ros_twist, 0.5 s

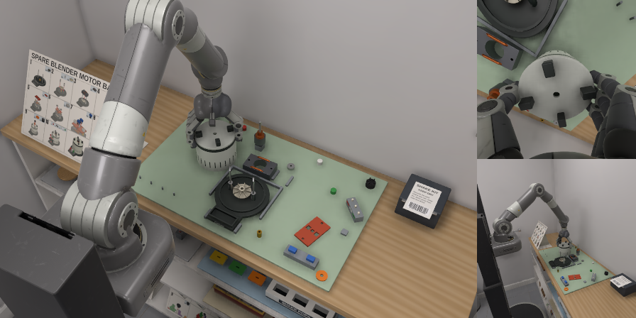R 632 70 107, 0 0 -100, -41 91 0, 123, tips 0 -74 176, 30 66 178, 0 72 178, -30 65 178. Base. Camera -338 -505 1197, 61 31 -73, 43 -90 -2

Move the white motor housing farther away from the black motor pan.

twist: {linear: {x: -0.002, y: 0.023, z: 0.032}, angular: {x: 0.00, y: 0.00, z: 0.00}}
gripper: {position: 0.108}
thumb: {thumb_x: 0.000, thumb_y: 0.000, thumb_z: 0.000}
index: {index_x: 0.000, index_y: -0.002, index_z: 0.000}
middle: {middle_x: 0.000, middle_y: 0.000, middle_z: 0.000}
ring: {ring_x: 0.000, ring_y: 0.000, ring_z: 0.000}
cmd_vel: {linear: {x: 0.000, y: 0.000}, angular: {z: 0.000}}
